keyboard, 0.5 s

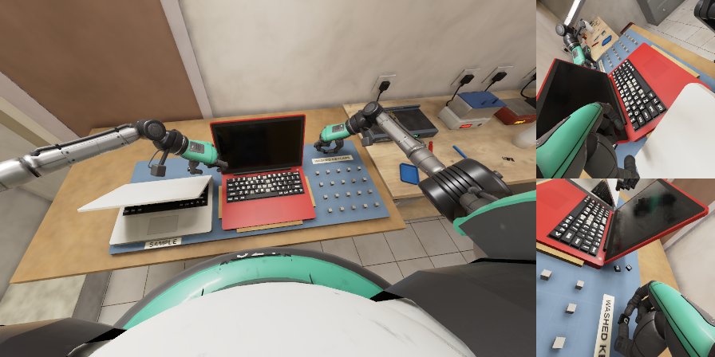R 231 572 486, 0 100 1, -98 0 22, 5, tips 18 32 107, 18 59 108, 6 44 65, -10 41 58, -22 41 52. L -193 510 344, -9 99 5, -98 -7 -18, 28, tips 16 -17 107, 16 -76 108, 7 -44 74, -10 -40 66, -21 -39 60. Base. Head -7 58. Camera 1464, 0 85 53, 100 0 0

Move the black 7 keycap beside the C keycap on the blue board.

R> a26 f22 s13 q17 x5 L> a87 f52 w56 k2 q7 l3
